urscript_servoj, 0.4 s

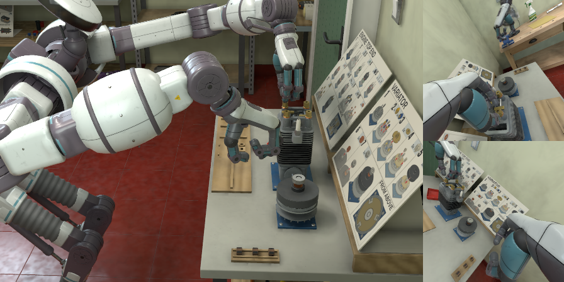R joints -5 103 61 94 104 -71 -3, 718 -525 286, 0 0 -100, 94 34 0, 9, tips 24 37 133, 26 79 135, 9 54 93. L joints 133 22 -75 80 100 -70 -11, 820 -109 261, 2 -4 -100, -34 94 -4, 18, tips 21 -39 153, 33 -77 154, 9 -78 154. Torso joints 274. Base. Camera 686 -1513 896, -5 87 -49, 100 5 -1
servoj([-0.0810, 1.8034, 1.0591, 1.6460, 1.8107, -1.2362, -0.0538]) # right
rq_move(237) # right
set_thumb([0.024, 0.037, 0.133]) # right
set_index([0.026, 0.079, 0.135]) # right
set_middle([0.009, 0.054, 0.093]) # right
servoj([2.3250, 0.3802, -1.3047, 1.3914, 1.7508, -1.2164, -0.1894]) # left
rq_move(217) # left
set_thumb([0.021, -0.039, 0.153]) # left
set_index([0.033, -0.077, 0.154]) # left
set_middle([0.009, -0.078, 0.154]) # left
set_torso([0.274])
set_base([0.000, 0.000, 0.0000])

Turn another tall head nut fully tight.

servoj([-0.0789, 1.8041, 1.0608, 1.6444, 1.8116, -1.2382, -0.0540]) # right
rq_move(236) # right
set_thumb([0.024, 0.038, 0.133]) # right
set_middle([0.009, 0.054, 0.092]) # right
servoj([2.3905, 0.4012, -1.3907, 1.4731, 1.5817, -1.1574, 0.2001]) # left
rq_move(215) # left
set_torso([0.272])
